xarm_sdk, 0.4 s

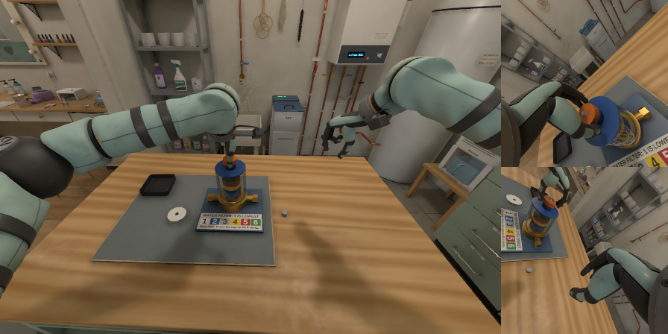R 570 -197 239, 0 0 -100, 82 57 1, 17, tips 12 19 104, 13 59 105, 5 37 62. L 597 69 193, 0 1 -100, -100 -10 0, 46, tips 12 -11 105, 17 -70 106, 3 -69 105. Base. Head 1 28. Camera 157 2 487, 81 2 -59, 2 -100 0
right.set_servo_cartesian([570.4, -197.4, 239.1, 179.7, -0.1, 125.0])
right.set_gripper_position(176)
right.move_thumb(12.5, 18.6, 104.0)
right.move_index(12.7, 59.1, 105.1)
right.move_middle(5.5, 36.5, 62.5)
left.set_servo_cartesian([596.7, 69.0, 193.4, -180.0, 0.6, -84.5])
left.set_gripper_position(481)
left.move_thumb(11.9, -11.1, 104.5)
left.move_index(17.4, -69.9, 105.5)
left.move_middle(3.2, -68.6, 105.1)
base.move(0.0, 0.0, 0.0)
head.move(1.4, 28.4)

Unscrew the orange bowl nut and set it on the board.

right.set_servo_cartesian([570.5, -197.2, 239.0, 179.7, 0.0, 125.0])
right.move_thumb(12.7, 19.3, 103.9)
right.move_index(12.8, 60.0, 104.9)
right.move_middle(5.5, 36.5, 62.6)
left.set_servo_cartesian([596.6, 70.5, 193.4, -180.1, 0.2, -135.3])
left.set_gripper_position(470)
left.move_thumb(12.1, -10.5, 104.5)
left.move_index(17.4, -67.9, 105.5)
left.move_middle(3.3, -67.6, 105.1)
base.move(-0.1, 0.0, 0.0)
